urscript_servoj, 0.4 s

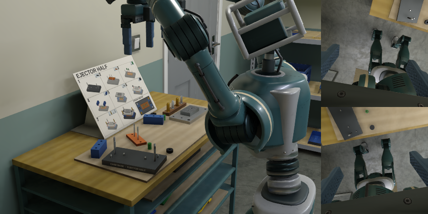R joints 159 8 -134 62 -22 107 -143, 406 -96 487, 0 0 -100, 0 -100 0, 110. L joints -15 147 54 79 145 -115 38, 348 231 496, 0 0 -100, 0 -100 0, 110. Torso joints 411. Base. Camera -235 1189 713, 45 -83 -34, -88 -47 0
servoj([2.7704, 0.1389, -2.3310, 1.0835, -0.3777, 1.8683, -2.5027]) # right
rq_move(0) # right
servoj([-0.2676, 2.5616, 0.9465, 1.3768, 2.5247, -2.0091, 0.6691]) # left
rq_move(0) # left
set_torso([0.411])
set_base([0.000, 0.000, 0.0000])

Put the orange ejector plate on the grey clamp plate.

servoj([2.7711, 0.1403, -2.3312, 1.0849, -0.3779, 1.8680, -2.5029]) # right
servoj([-0.2673, 2.5625, 0.9470, 1.3769, 2.5253, -2.0089, 0.6699]) # left
set_base([0.023, 0.048, -0.0189])
